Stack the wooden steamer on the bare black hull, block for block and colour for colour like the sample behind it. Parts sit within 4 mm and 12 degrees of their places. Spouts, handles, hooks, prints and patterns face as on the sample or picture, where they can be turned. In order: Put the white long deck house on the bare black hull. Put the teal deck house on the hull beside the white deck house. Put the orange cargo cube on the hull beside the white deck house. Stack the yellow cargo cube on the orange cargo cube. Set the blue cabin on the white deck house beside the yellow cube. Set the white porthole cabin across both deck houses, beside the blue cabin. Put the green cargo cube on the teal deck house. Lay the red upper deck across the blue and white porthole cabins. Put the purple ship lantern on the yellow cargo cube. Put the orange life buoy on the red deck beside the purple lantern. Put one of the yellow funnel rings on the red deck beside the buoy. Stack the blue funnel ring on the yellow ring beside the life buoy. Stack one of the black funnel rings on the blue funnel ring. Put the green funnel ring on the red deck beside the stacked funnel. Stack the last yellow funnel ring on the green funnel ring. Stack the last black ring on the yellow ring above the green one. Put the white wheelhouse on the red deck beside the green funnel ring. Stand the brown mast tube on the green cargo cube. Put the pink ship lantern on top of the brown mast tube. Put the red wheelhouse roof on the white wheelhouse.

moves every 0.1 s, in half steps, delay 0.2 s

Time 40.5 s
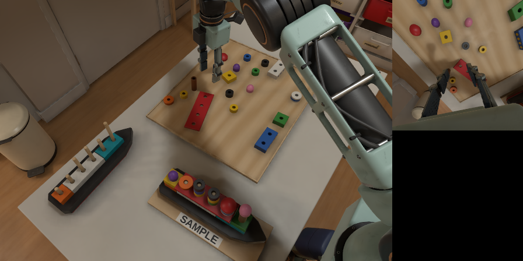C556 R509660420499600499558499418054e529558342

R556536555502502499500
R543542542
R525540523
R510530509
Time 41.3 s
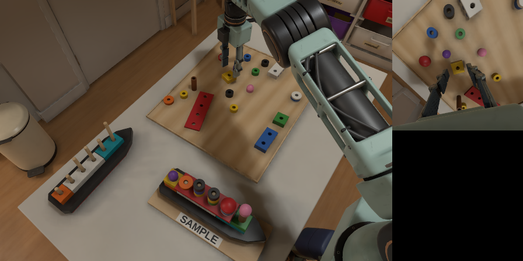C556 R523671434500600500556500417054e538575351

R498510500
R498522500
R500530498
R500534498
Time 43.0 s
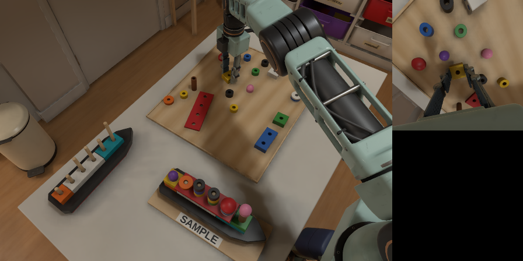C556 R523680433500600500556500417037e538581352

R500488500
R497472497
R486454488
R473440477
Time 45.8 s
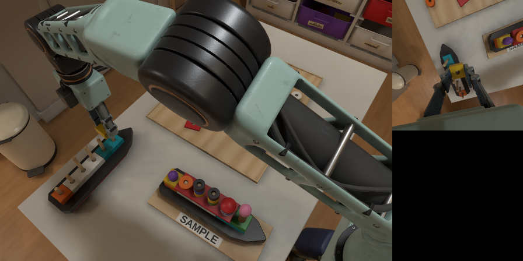C556 R433642348500600500578500437037e497545296

R428516433500494502500
R431516436500494502500
R443518447
R453526457500496502500
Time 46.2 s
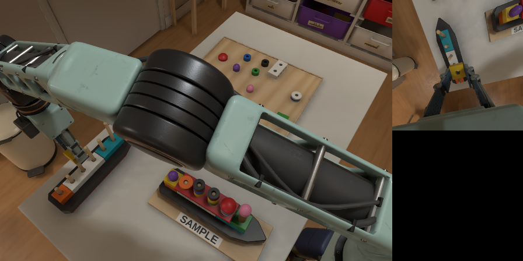C556 R416645332500600500581500441037e490556291

R460538463
R465546467
R474542479
R486532490
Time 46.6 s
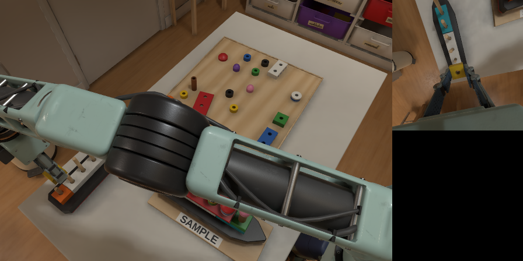C556 R406652323500600500582500443037e486568289

R497518497
hold
R500498500500500500500
hold
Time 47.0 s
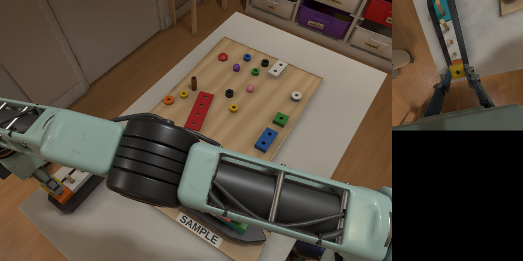C556 R404658321500600500582500443037e485572289

hold
R500508500
R500516500
R500520500
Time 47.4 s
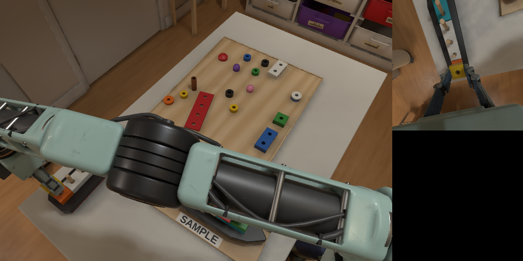C556 R404658321500600500582500443037e485573290

R502520500
R502528500
R500536500
R500532500
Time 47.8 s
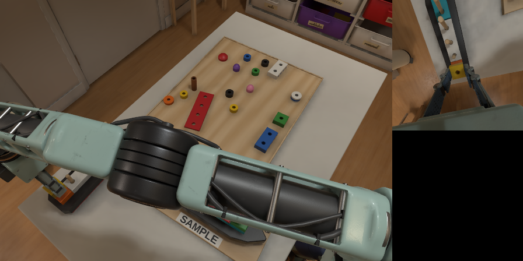C556 R404662321500600500582500443037e484575290

R500524500
hold
hold
hold
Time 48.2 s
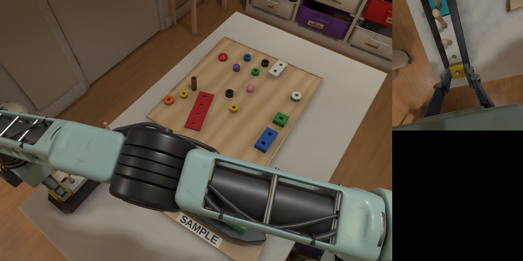C556 R404668321500600500582500443037e484578290

hold
R500504500500500500517
hold
hold
hold
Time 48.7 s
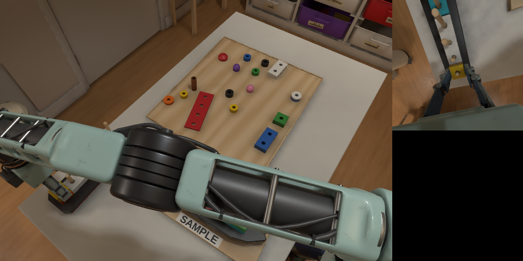C556 R404669321500600500582500443054e484578290

hold
hold
R498492500
R500478500
R502458500
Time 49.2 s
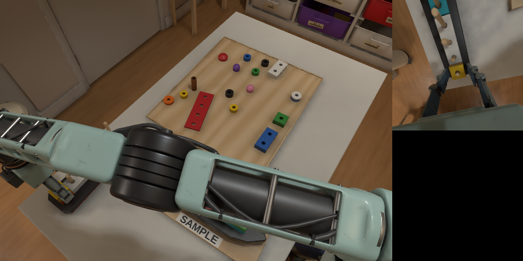C556 R404667321500600500582500443054e484578290

R504438501
R516430504
R538430512
R553444517
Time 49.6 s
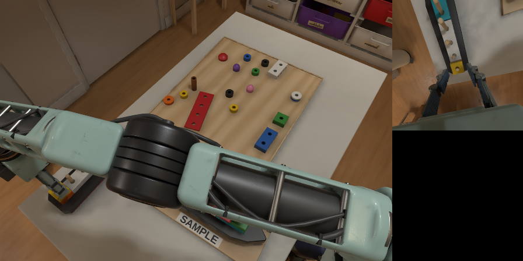C556 R405656321500600500582500443054e485568289

R557460518
R565478520
R579492524e532434489
R590498528
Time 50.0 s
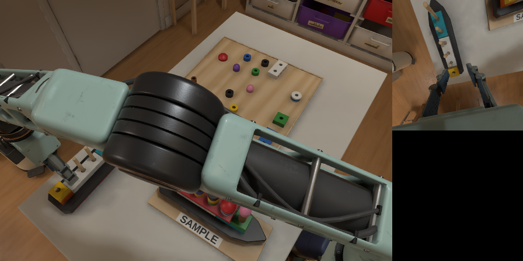C556 R418647325499600500582500443054e492549287

R601500531
R603500532
R605504532500502498500
R603504532
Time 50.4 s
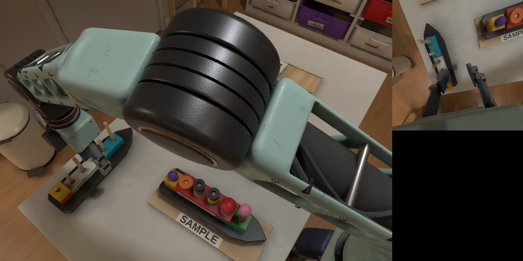C556 R439647332499600500582501443054e501534286

R603502532
R603502532
R603504532
R603506532499502498500
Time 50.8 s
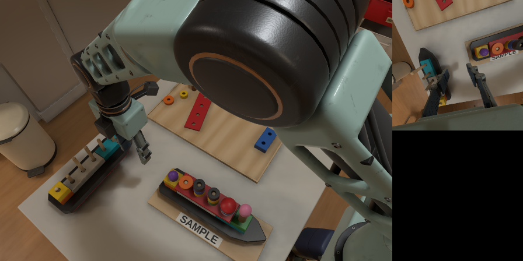C556 R465648340499600500582501443054e511524289

R603510532
R601514531
R601516531
R601518531
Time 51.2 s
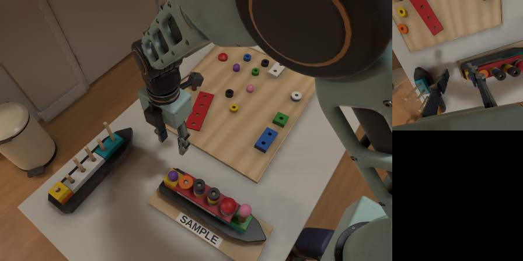C556 R485650346499600500581500442054e520519294

R601522531
R600522531
R601522531500502498500
R600522531
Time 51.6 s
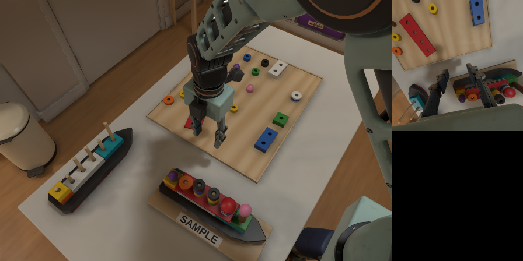C556 R507654354500600500581500442054e528517302

R598522530
R600522531
R601524531
R590530528500500500500
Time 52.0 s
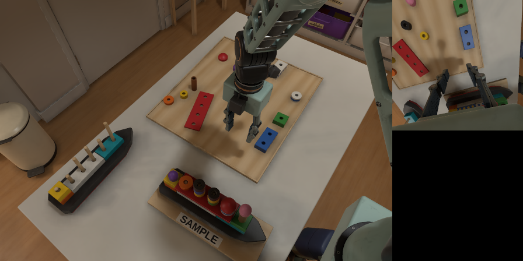C556 R530659361500600500581500441054e536517311

R573540522
R550542516
R527536509
R508524502
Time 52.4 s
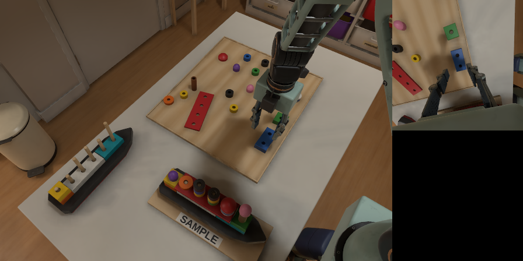C556 R546667366500600500581500441054e544522322

R500510500
R500502500
hold
hold
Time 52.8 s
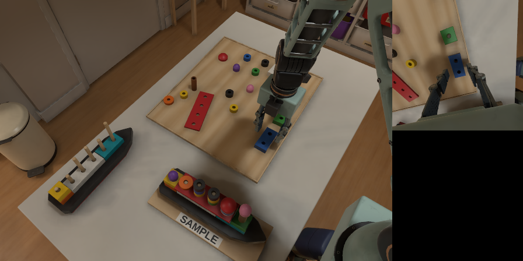C556 R547671366500600500581500441054e544524324

R502510500
R501522502
R501532502
R500536502
R500532500
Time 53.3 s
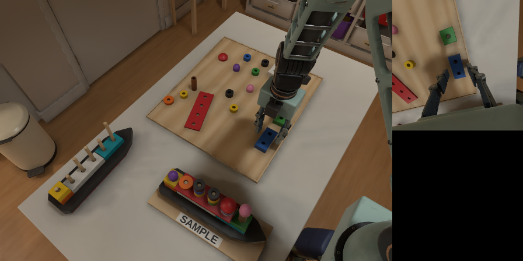C556 R547674367500600500581500441054e544527327

R500522500
R500510500
R500502500
hold
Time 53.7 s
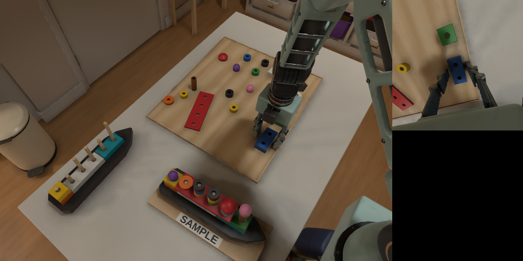C556 R547680367500600500581500441054e544530331

hold
R500500500500500500470
hold
hold
hold
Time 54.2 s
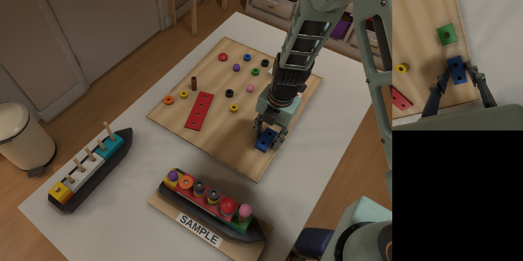C556 R547680367500600500581500441039e544530331

hold
hold
R500498500
R500488500
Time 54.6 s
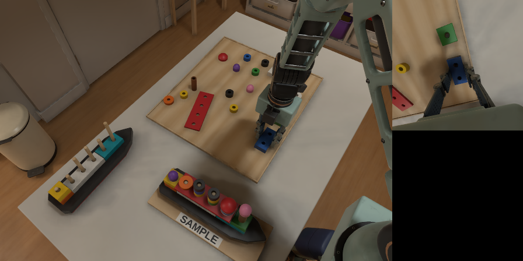C556 R547680367500600500581500441037e544530331

R498474500
R484456496
R465446491
R438448485
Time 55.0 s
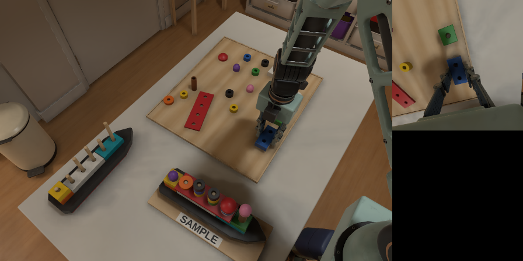C556 R545673366500600500581500441037e543526327

R417458479
R406464479
R402464478500498500500
R403466476
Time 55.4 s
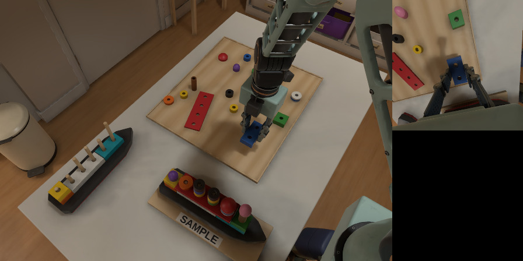C556 R526663361500600500581500441037e534521315

R403466476
R401466477
R402464478
R405466476
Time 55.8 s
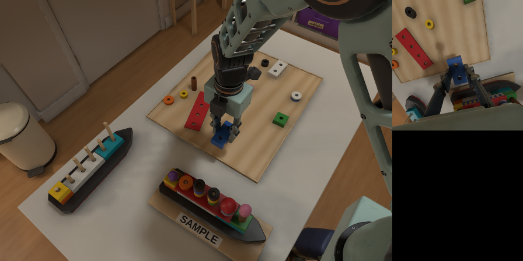C556 R508657357500600500581500442037e526519304

R402466478500498500500
R401470477
R401476477
R399484475
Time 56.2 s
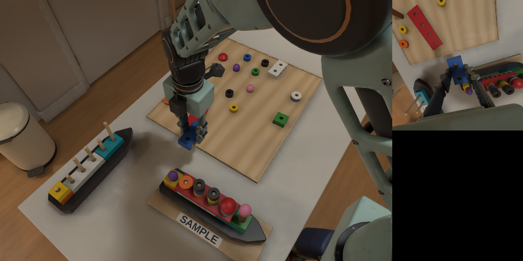C556 R483648351501600500582499443037e519520296

R399488475
R397492475
R397494476
R399496477
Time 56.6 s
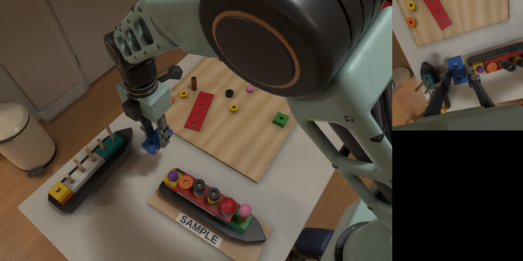C556 R461646345501600500582499443037e511526292

R397496475501498502500
R397496475
R397496476
R397496476
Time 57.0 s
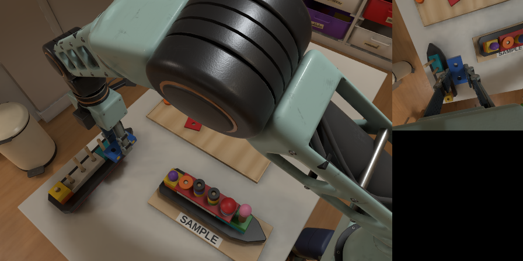C556 R438645339501600500582499443037e501536290

R401496476
R409498477
R424504483
R452512492
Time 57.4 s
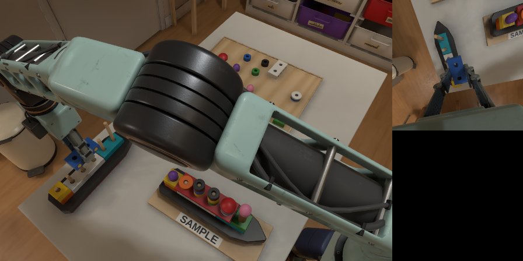C556 R417644334501600500582499443037e492552291

R476518496
R490512498
hold
hold
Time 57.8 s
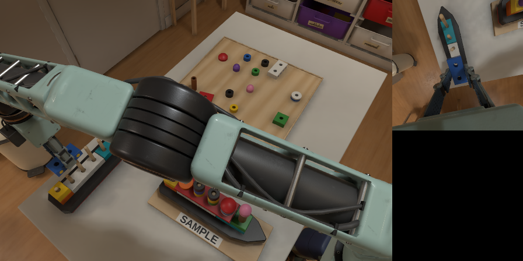C556 R412647333500600500582500443037e489561293

hold
R500508500
R500516500
R500518500
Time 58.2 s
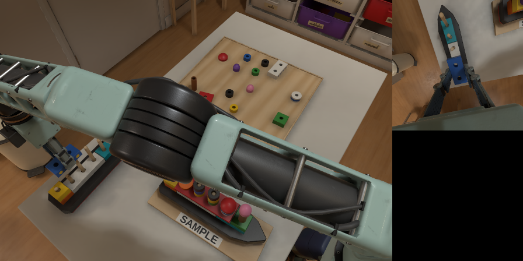C556 R412648333500600500582500443037e489561293

R500518500
R500528500
R500538500
R500542500
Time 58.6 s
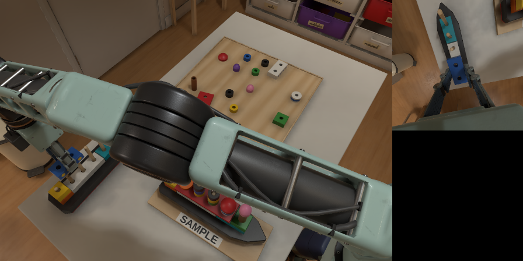C556 R412653333500600500582500443037e488563293

R500542502
R502546500
R500544500
R500536500
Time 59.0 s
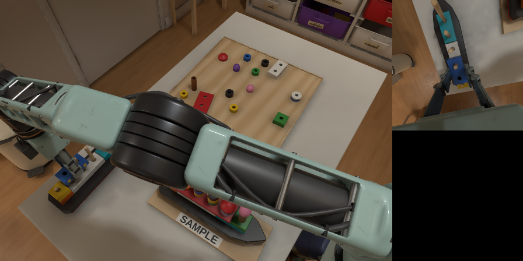C556 R412664333500600500582500443037e487568293

R500522500
R500510500
R500504500
hold
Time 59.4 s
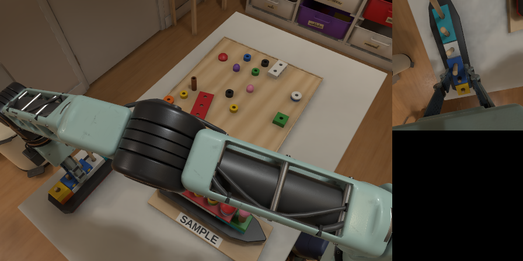C556 R412668333500600500582500443037e486571294

hold
R500502500500500500517
hold
hold
hold
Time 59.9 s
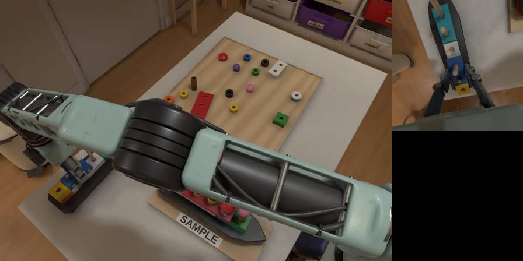C556 R412668333500600500582500443051e486571294

R500492500
R500480500
R500460500
R500438500
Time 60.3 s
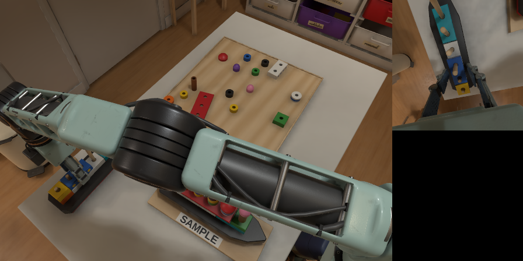C556 R412666333500600500582500443054e486570294

R500426500
R502424500
R516434510
R537452526
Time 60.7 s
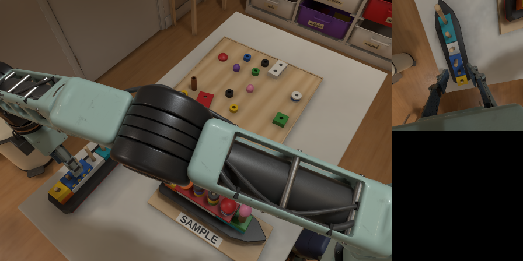C556 R413651333500600500582500443054e488562293

R560468542
R578480552500502498500
R588490559
R592494562
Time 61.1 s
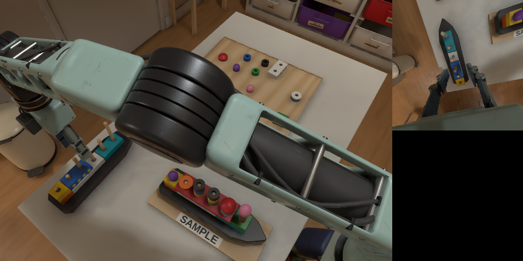C556 R427643343500600500582500443054e494549294

R590496561502500499500
R590498561503502497500
R590502559
R590506561e526480521
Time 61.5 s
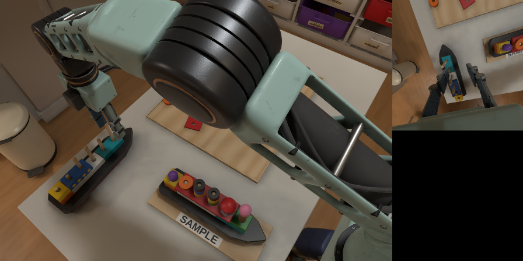C556 R445642355500600502582501442054e503538298

R588510561500502498500e523486522
R588514559503502497500
R588516561
R590518561
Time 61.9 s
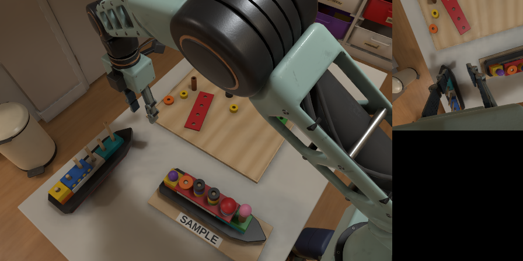C556 R467645370502600503581500441054e508534304

R590518561500502498500
R590516561502502499500
R587516557
R588516559502502499500
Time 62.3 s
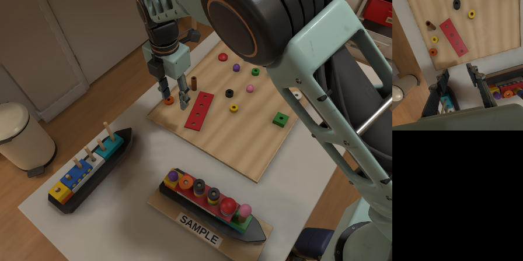C556 R486649384502600504581500441054e515533312

R592518562503502497500
R588518561
R590518561
R588516559502502499500
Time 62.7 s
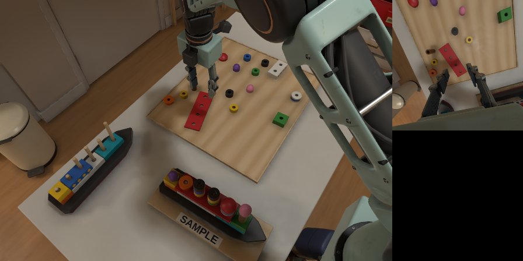C556 R504652396504600505580500440054e522535321

R590516561
R586518560502502499500
R588518561
R588516559
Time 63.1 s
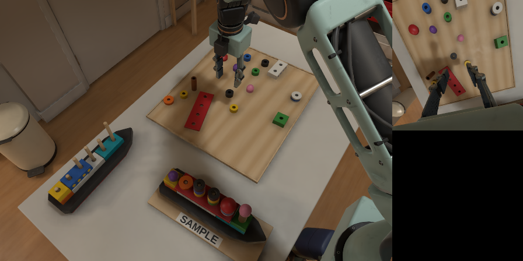C556 R524656410505600506579500439054e530540332

R590516559502502499500
R588518559
R588518561502500499500
R588518561502500499500
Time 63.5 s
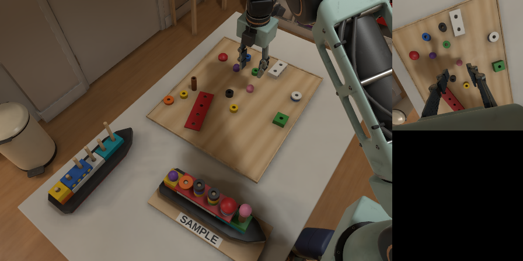C556 R546660425505600506578500438054e540547342

R581526555
R567538545
R546542532
R523536516
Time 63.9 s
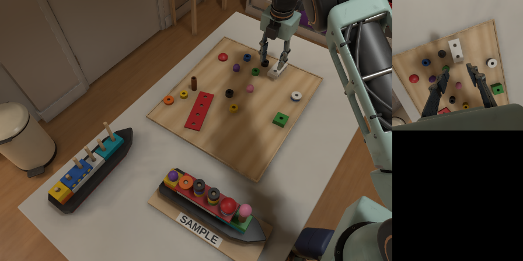C556 R561666435506600507579500438054e551559351

R505522505
R500510500
R500502500
hold
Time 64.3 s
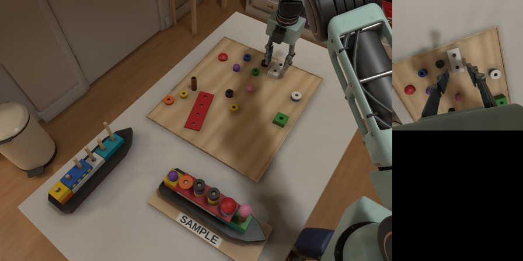C556 R564671437506600507578500438054e553564353

hold
R498510500
R499520498
R497530497
R498532500
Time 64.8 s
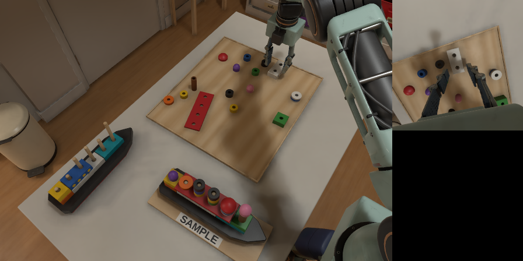C556 R564673437506600508578500438054e553565353

R500528500
R500520500
R500512500
hold
